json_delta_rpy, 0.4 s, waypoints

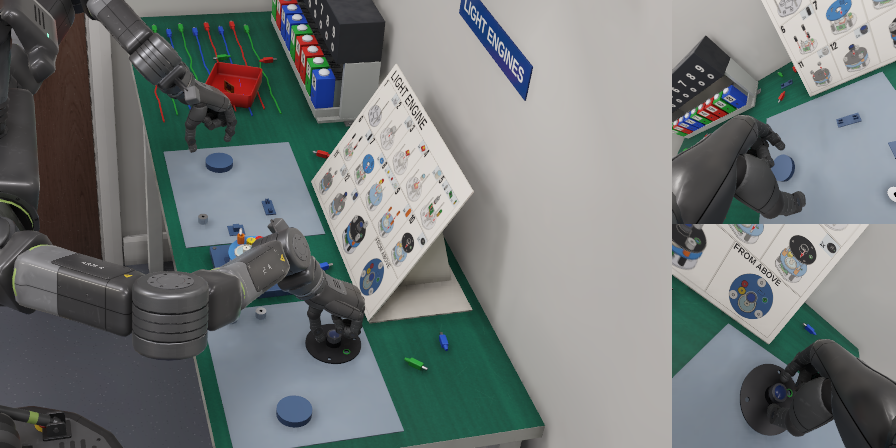R 576 -228 26, 0 0 -100, 100 1 0, 19, tips 15 23 124, 15 71 126, 6 43 74, -10 41 66, -21 40 59. L 444 245 112, 0 0 -100, -94 -34 0, 40, tips 15 -9 124, 15 -84 125, 7 -44 75, -9 -40 66, -21 -39 59. Base. Camera 163 -1469 1246, 24 76 -60, 97 -25 8

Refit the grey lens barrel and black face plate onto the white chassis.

{"right": {"position": {"x": 0.0, "y": 0.0, "z": -0.1}, "grip": 0.09, "thumb": {"thumb_x": 0.1, "thumb_y": 6.8, "thumb_z": 0.0}, "index": {"index_x": 0.6, "index_y": -9.9, "index_z": 0.1}, "middle": {"middle_x": -0.1, "middle_y": 0.2, "middle_z": 0.1}, "ring": {"ring_x": 0.0, "ring_y": 0.0, "ring_z": -0.5}, "little": {"little_x": -0.5, "little_y": 0.0, "little_z": -0.7}}, "left": {"position": {"x": -0.2, "y": -0.1, "z": 0.1}, "thumb": {"thumb_x": 0.0, "thumb_y": -0.1, "thumb_z": 0.0}, "index": {"index_x": 0.3, "index_y": -0.3, "index_z": -0.1}, "middle": {"middle_x": -0.1, "middle_y": -0.5, "middle_z": -0.1}, "ring": {"ring_x": -0.1, "ring_y": -0.1, "ring_z": 0.4}, "little": {"little_x": 0.4, "little_y": -0.1, "little_z": 0.0}}, "base": {"forward": 0.0, "left": -0.1, "turn_left": 0.0}}
